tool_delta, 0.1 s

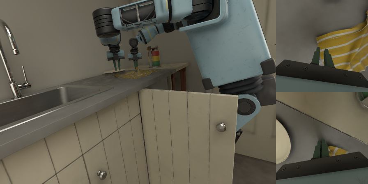R -30 125 1253, -1 98 18, 100 0 6, 2. L -153 91 1002, -6 94 34, 99 0 17, 14. Base. Camera 1064, -3 26 96, 99 12 0

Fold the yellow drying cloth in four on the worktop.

R500500500500500500499 L506501507505501488500 B500500500
